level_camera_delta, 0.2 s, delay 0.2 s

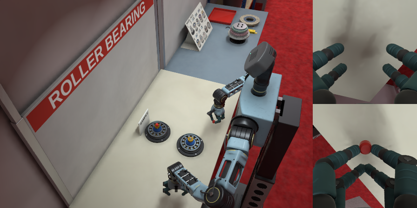R 321 1414 1186, 0 100 0, -60 0 80, 13, tips 18 -14 130, 19 16 131, -19 5 130, -19 -5 130. L 31 1416 689, 0 100 0, 100 0 -3, 59, tips 19 38 120, 19 -38 120, -19 -38 120, -19 38 120. Base. Camera 1499, -4 72 69, 100 5 0

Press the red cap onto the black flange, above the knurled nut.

R415480434499496501487t500514494i500477490m500479487r500520488 L499500500500500500501t500500500i500500500m500500500r500500500 B500500500
